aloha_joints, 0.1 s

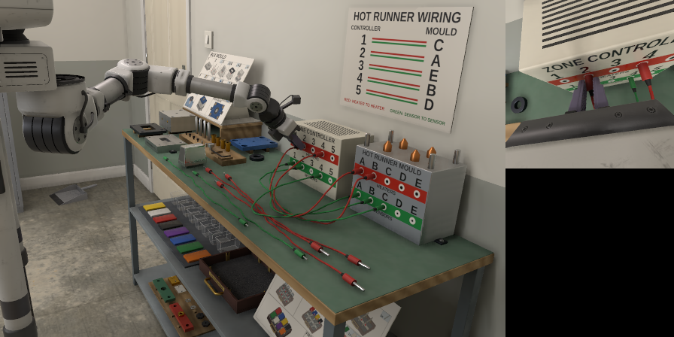R joints -53 102 99 90 113 47 -51, 950 94 133, 71 2 -71, 1 -100 -2, 14. Torso joints 634. Base. Camera 147 -995 505, 48 82 -32, 87 -49 3
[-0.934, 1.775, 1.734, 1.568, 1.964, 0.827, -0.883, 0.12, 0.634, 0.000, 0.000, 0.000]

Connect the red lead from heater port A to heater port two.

[-0.940, 1.777, 1.732, 1.579, 1.963, 0.829, -0.886, 0.26, 0.634, 0.000, 0.000, 0.000]
